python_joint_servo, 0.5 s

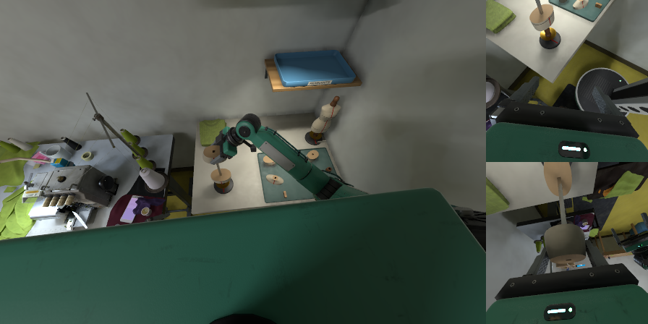R joints 28 15 -44 105 55 -78 -34, 499 57 341, 4 68 -73, -100 4 -1, 71. L joints -49 21 11 127 61 -56 101, 248 254 206, 39 -54 -74, -89 -42 -16, 110. Torso joints 900. Base. Camera 119 -23 916, 49 -5 -87, -12 -99 -1
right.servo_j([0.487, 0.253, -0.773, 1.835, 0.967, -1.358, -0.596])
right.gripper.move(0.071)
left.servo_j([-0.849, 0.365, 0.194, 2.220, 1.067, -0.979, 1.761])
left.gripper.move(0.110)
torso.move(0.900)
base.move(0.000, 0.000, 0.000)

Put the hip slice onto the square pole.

right.servo_j([0.475, 0.256, -0.778, 1.818, 0.963, -1.337, -0.615])
right.gripper.move(0.061)
